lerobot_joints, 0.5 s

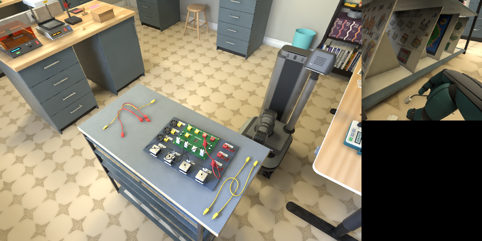R joints -9 75 -3 109 -149 55 -120, 492 -16 121, 59 26 -76, 41 -91 0, 20, tips 12 17 105, 13 62 105, 5 36 62. Torso joints 14. Base. Camera 1334 232 1758, -51 -45 -73, -62 79 -5
{"j1.pos": -9.3, "j2.pos": 75.4, "j3.pos": -2.7, "j4.pos": 109.2, "j5.pos": -149.5, "j6.pos": 55.1, "j7.pos": -119.8, "grip.pos": 24, "thumb_x.pos": 12.4, "thumb_y.pos": 17.0, "thumb_z.pos": 104.8, "index_x.pos": 12.7, "index_y.pos": 62.2, "index_z.pos": 105.4, "middle_x.pos": 5.0, "middle_y.pos": 36.1, "middle_z.pos": 62.3, "t1.pos": 13.7, "forward.pos": 0.0, "left.pos": 0.0, "turn_left.pos": 0.0}

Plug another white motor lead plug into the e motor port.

{"j1.pos": -8.4, "j2.pos": 93.9, "j3.pos": -2.7, "j4.pos": 89.6, "j5.pos": -153.5, "j6.pos": 59.6, "j7.pos": -113.2, "grip.pos": 24, "thumb_x.pos": 12.5, "thumb_y.pos": 17.0, "thumb_z.pos": 104.8, "index_x.pos": 12.6, "index_y.pos": 61.9, "index_z.pos": 105.4, "middle_x.pos": 5.0, "middle_y.pos": 36.2, "middle_z.pos": 62.6, "t1.pos": 13.7, "forward.pos": 0.0, "left.pos": 0.2, "turn_left.pos": 0.0}
